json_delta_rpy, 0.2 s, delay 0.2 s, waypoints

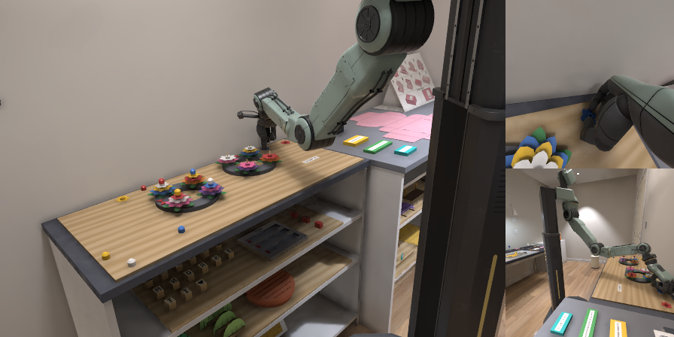R 358 -695 12, 0 0 -100, -4 -100 0, 8, tips 22 37 129, 24 76 131, 8 52 90, -13 49 79. Base. Camera 324 800 514, 6 -93 -37, -100 -4 -6

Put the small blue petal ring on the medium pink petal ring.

{"arm": {"position": {"x": 0.1, "y": 0.1, "z": 0.9}, "rotation": {"roll": 0.0, "pitch": -0.2, "yaw": 0.5}, "grip": 0.02, "thumb": {"thumb_x": 0.0, "thumb_y": 4.0, "thumb_z": 0.0}, "index": {"index_x": 0.0, "index_y": -6.0, "index_z": 0.0}, "middle": {"middle_x": 0.0, "middle_y": 0.0, "middle_z": 0.2}, "ring": {"ring_x": 0.0, "ring_y": 0.0, "ring_z": 0.1}}, "base": {"forward": 0.0, "left": 0.0, "turn_left": 0.1}}
